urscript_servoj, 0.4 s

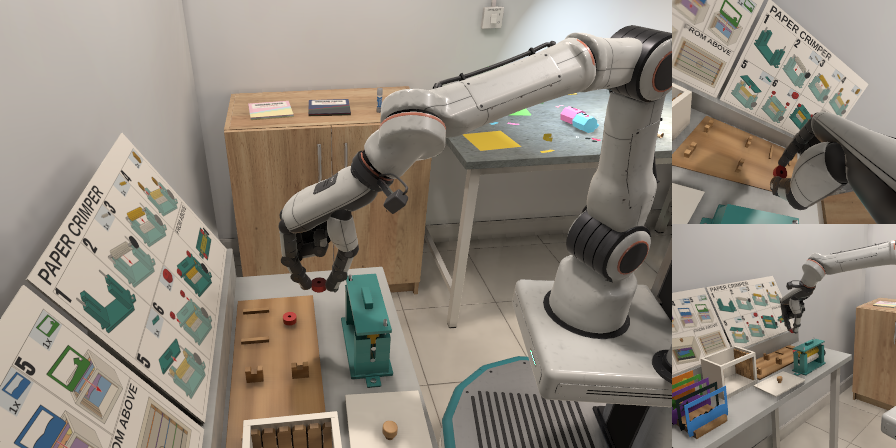R joints -29 3 98 -40 58 27, 602 238 166, 0 -1 -100, 100 -5 0, 9, tips 21 45 176, 22 86 178, 10 63 90, -14 59 80, -31 59 73. Torso joints 302. Base. Camera 511 891 678, 8 -85 -53, -100 -9 -1
servoj([-0.5017, 0.0443, 1.7079, -0.7018, 1.0180, 0.4719])
rq_move(239)
set_thumb([0.021, 0.045, 0.176])
set_index([0.022, 0.086, 0.178])
set_middle([0.010, 0.063, 0.090])
set_ring([-0.014, 0.059, 0.080])
set_little([-0.031, 0.059, 0.073])
set_torso([0.302])
set_base([0.000, 0.000, 0.0000])

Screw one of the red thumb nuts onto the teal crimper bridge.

servoj([-0.4294, -0.0929, 1.8575, -0.1908, 0.8549, -0.2725])
rq_move(255)
set_thumb([0.022, 0.057, 0.173])
set_index([0.024, 0.075, 0.174])
set_middle([0.010, 0.064, 0.089])
set_ring([-0.015, 0.061, 0.080])
